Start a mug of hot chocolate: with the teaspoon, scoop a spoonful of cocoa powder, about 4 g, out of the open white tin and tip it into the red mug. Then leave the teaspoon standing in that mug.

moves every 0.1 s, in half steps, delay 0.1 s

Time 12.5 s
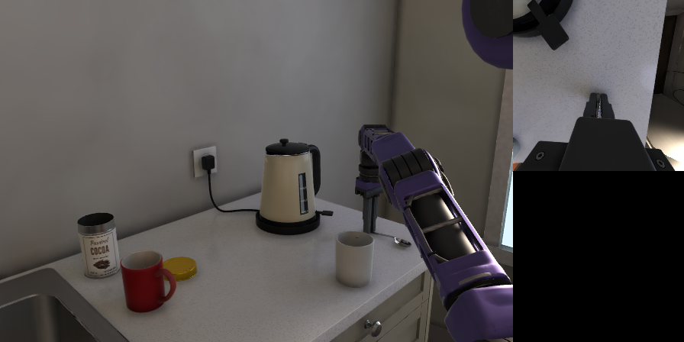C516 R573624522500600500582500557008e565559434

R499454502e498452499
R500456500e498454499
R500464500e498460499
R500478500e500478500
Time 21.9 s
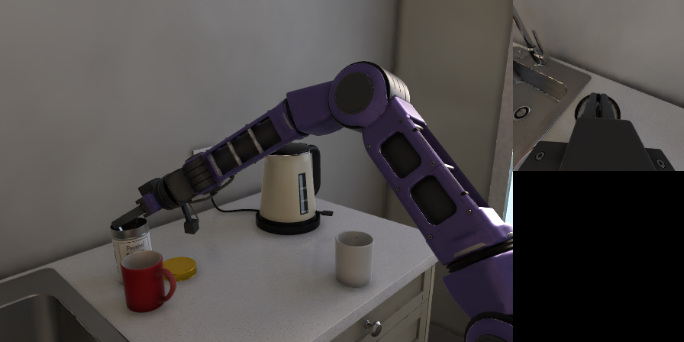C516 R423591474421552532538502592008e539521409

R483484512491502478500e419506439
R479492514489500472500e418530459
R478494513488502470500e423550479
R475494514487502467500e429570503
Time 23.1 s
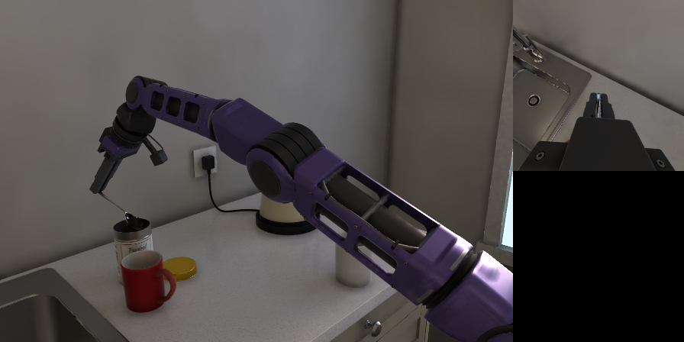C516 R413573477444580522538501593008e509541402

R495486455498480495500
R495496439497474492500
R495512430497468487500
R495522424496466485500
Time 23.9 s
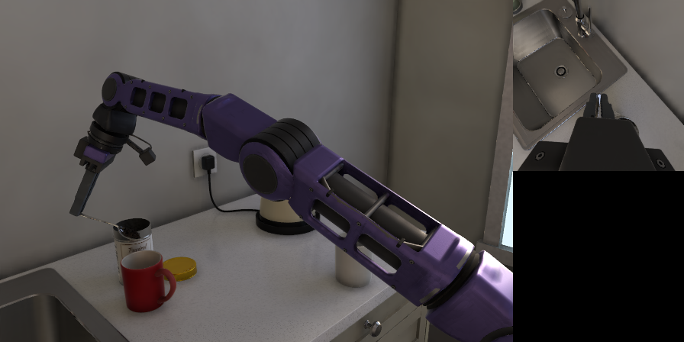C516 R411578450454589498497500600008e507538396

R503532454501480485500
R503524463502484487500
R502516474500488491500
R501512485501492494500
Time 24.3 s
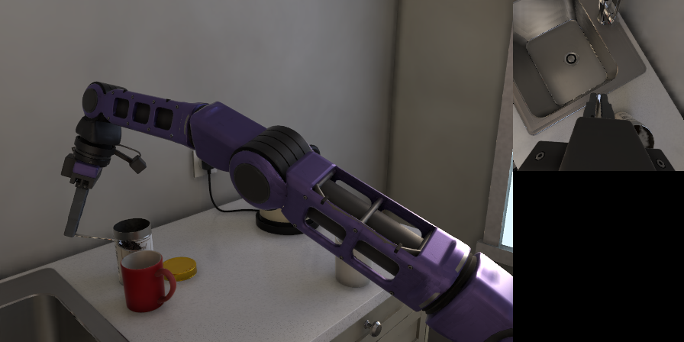C516 R412583442464593494485501599008e504540393

R502506492
hold
hold
hold
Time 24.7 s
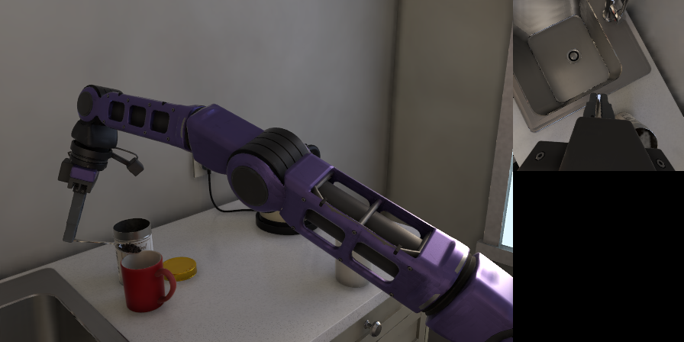C516 R412585440467594493481501598008e503541393

hold
hold
hold
R502500501500500504500
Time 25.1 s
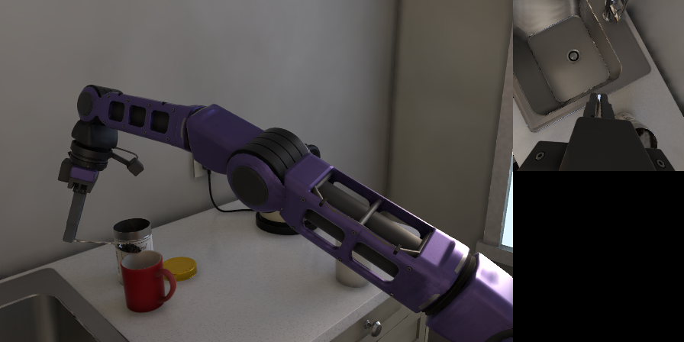C516 R412585440467594493481501598008e503541393

R505502503497500510500
R510498503496500522500
R516498504494500530500
R523492503494500535500
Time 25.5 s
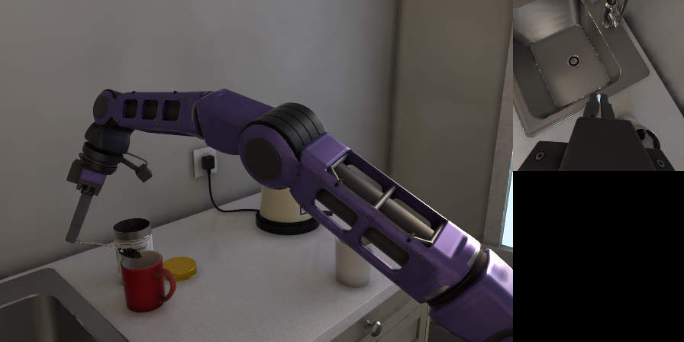C516 R413585440456589490481501598008e507532390

R524490505494500535500e560438496
R528486507493500537500
R532482507491500536500
R536480509491500536500
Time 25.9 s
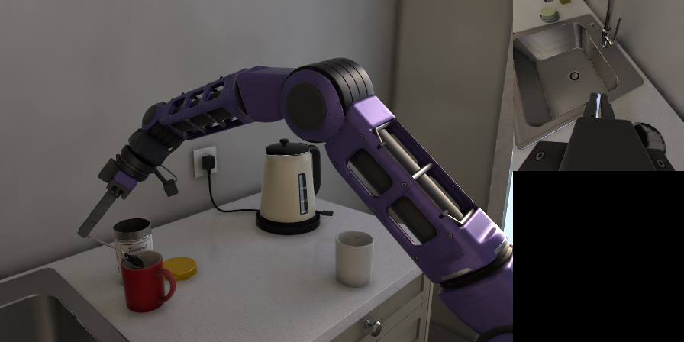C516 R419583441433573487481501598008e521518390

R535480506493500537500
R533486505493500537500
R529494505491498536500
R526500506491498536500
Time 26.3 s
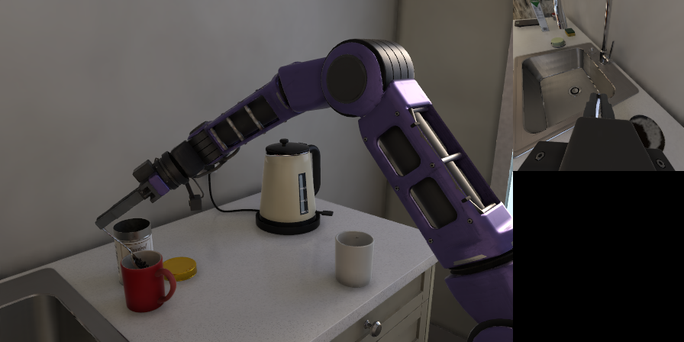C516 R426579443416551483481501598008e534512394

R529502505493500537500
R533502505493500537500
R534502508494500535500e519516534
R528504507496498527500
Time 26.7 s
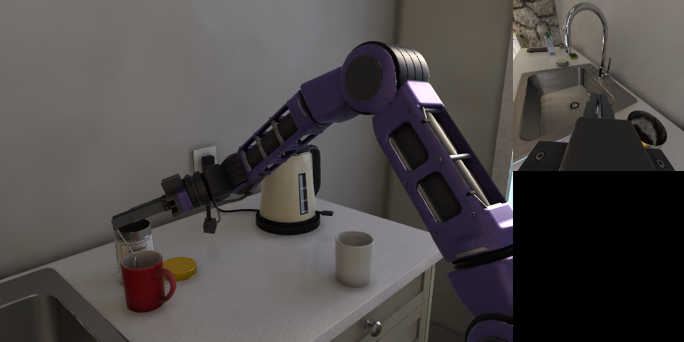C516 R432579444406529481481502598008e542513402

R521506504496498518500
R506514501498500504500
R493520496503500490500
R483528494505500476500
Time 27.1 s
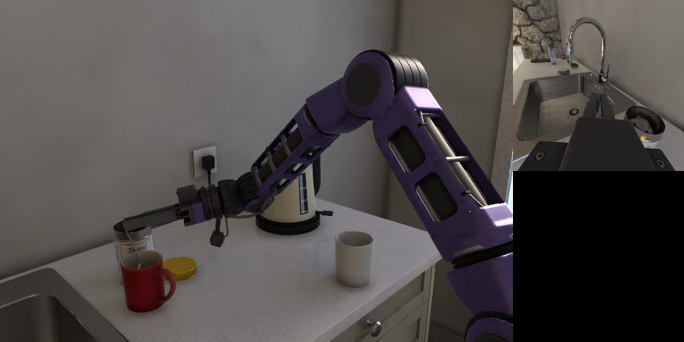C516 R436581445403517480480502598008e543516406

R481534497507500468500
R486534497509500464500
R489532499506500465500
R491528500505502471500
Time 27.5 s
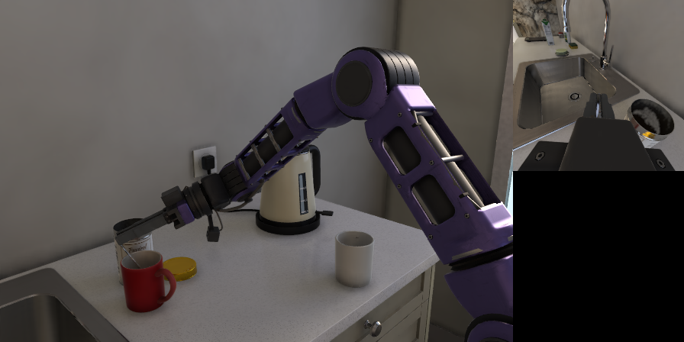C516 R432588444409536481480501598008e539515402

R493526501504502478500
R496522498504500484500
R498518499503500490500
R498512499
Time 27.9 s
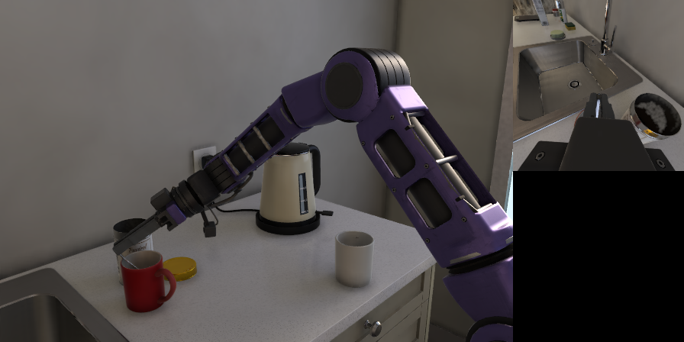C516 R431594444417553483481501598008e535514399

R500504500501500498500
hold
hold
hold
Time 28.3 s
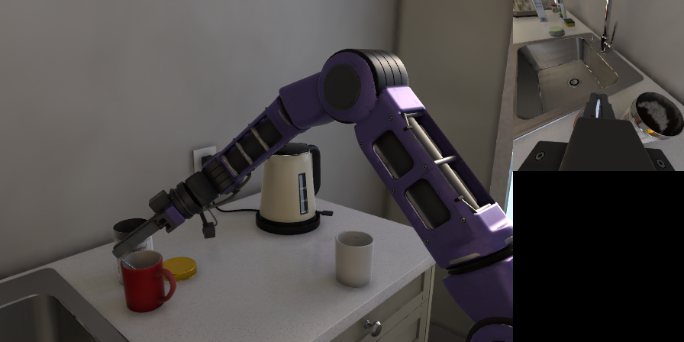C516 R431595444418554483481501598008e534515399

R500500500500500500510
R500500500500500500503
R500500500500500500519
hold
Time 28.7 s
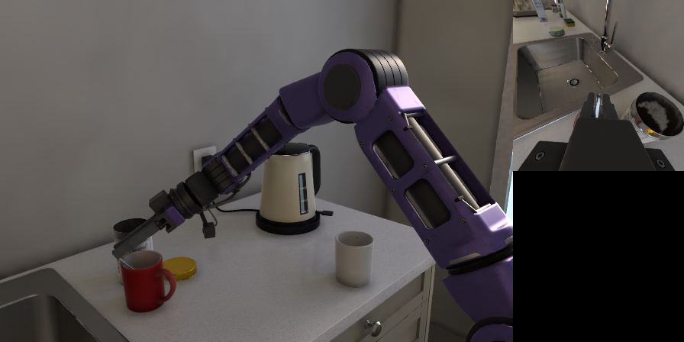C516 R431595444418554483481501598012e534515399

hold
hold
hold
hold
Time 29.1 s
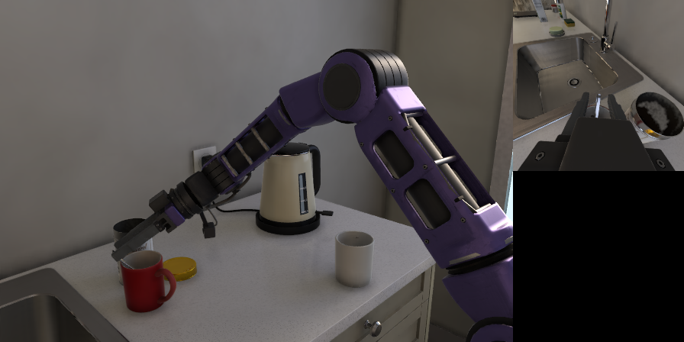C516 R431594444418554483481501598036e534515399

R500496500
R504490500
R511472501
R520446505
R528428507
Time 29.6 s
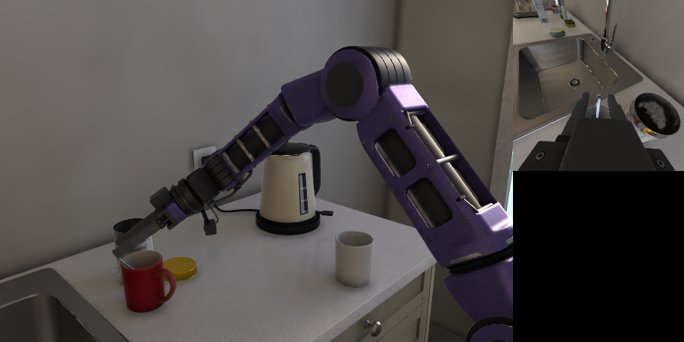C516 R432592444418554483481501598036e535513398

R530422506
R524432505
R516452504
R510474503
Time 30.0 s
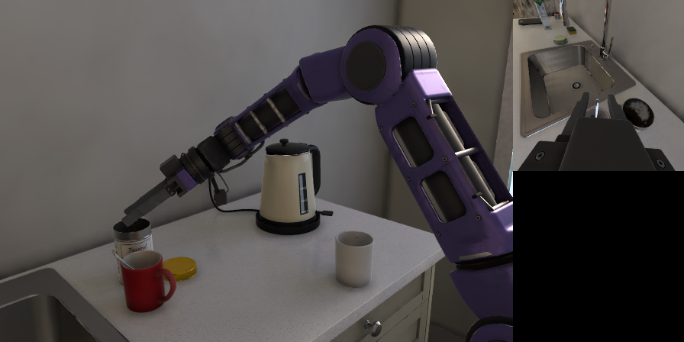C516 R438576445418555484481501598036e541507393

hold
hold
hold
hold
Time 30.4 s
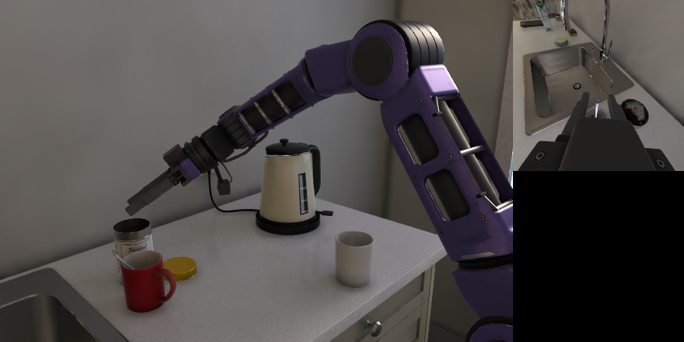C516 R439573445418555483481501598036e542506392

hold
hold
hold
hold
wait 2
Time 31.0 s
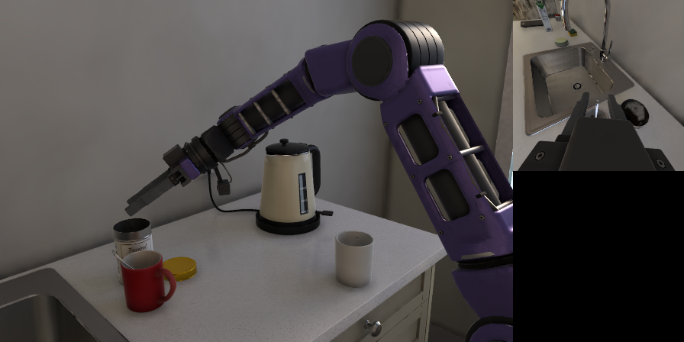C516 R439573445418555483481501598036e542506392

hold
hold
hold
hold
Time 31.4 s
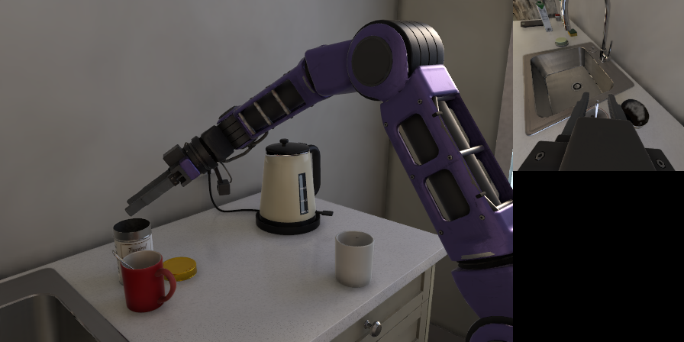C516 R439573445418555483481501598036e542506392

hold
hold
hold
hold
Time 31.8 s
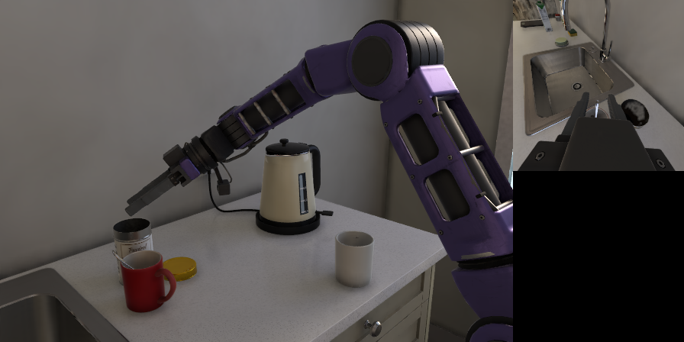C516 R439573445418555483481501598036e542506392

done
